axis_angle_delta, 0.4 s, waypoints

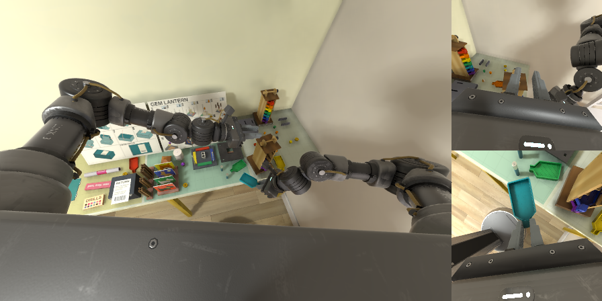R 361 -142 130, 22 37 -90, 87 -50 0, 14. L 490 -94 350, 27 -92 -28, -96 -28 1, 25. Base. Camera 119 4 797, 53 3 -85, 5 -100 0

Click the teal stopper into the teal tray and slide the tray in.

right position: 3.4 -8.4 -1.5; rotation: 0.02 0.00 -1.00 28.4; gripper: 0.0
left position: 0.0 -0.1 0.0; rotation: 0.96 0.25 -0.14 0.1
base: 0.0 0.0 0.0
